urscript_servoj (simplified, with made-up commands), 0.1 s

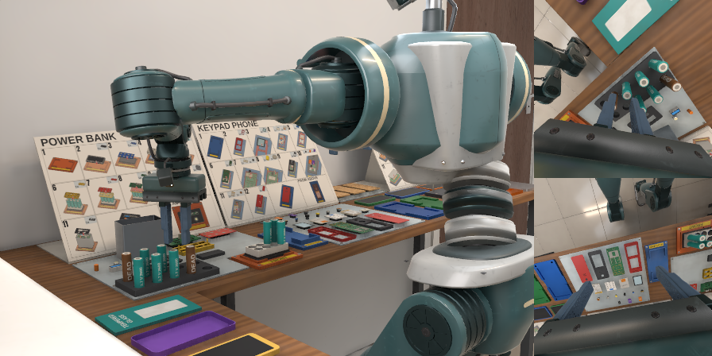R joints 89 44 -76 125 -82 101 -98, 347 -140 217, 0 0 -100, 0 100 0, 110. L joints 92 81 -105 122 84 -79 -13, 351 350 90, 0 -1 -100, 82 58 0, 25. Torso joints 349. Base. Camera -625 949 402, 75 -64 -17, -65 -76 -2
right: servoj([1.5595, 0.7608, -1.3236, 2.1849, -1.4375, 1.7696, -1.7052])
right: rq_move(0)
left: servoj([1.6106, 1.4123, -1.8348, 2.1314, 1.4603, -1.3719, -0.2287])
left: rq_move(198)
set_torso([0.349])
set_base([0.000, 0.000, 0.0000])

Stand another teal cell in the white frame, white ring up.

left: servoj([1.6039, 1.4327, -1.8325, 2.1119, 1.4562, -1.3715, -0.2733])
set_base([0.000, 0.000, -0.0004])
